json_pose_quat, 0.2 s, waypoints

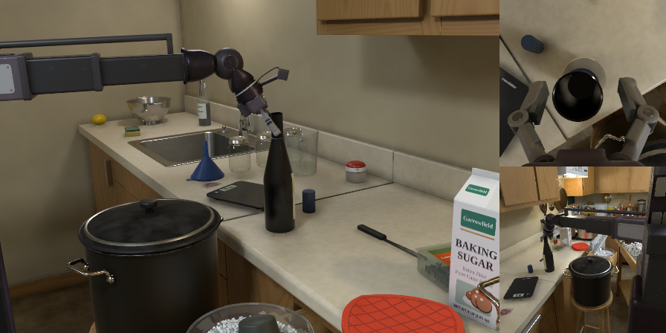R 315 839 1168, 28 49 -83, 87 -49 0, 60. Camera 1425 186 1428, -86 44 -26, 47 88 -4
{"arm": {"position": [0.315, 0.839, 1.168], "rotation": [0.148, -0.825, -0.482, -0.255], "gripper": 0.060}}

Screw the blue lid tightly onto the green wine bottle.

{"arm": {"position": [0.301, 0.827, 1.169], "rotation": [0.151, -0.822, -0.485, -0.258], "gripper": 0.070}}
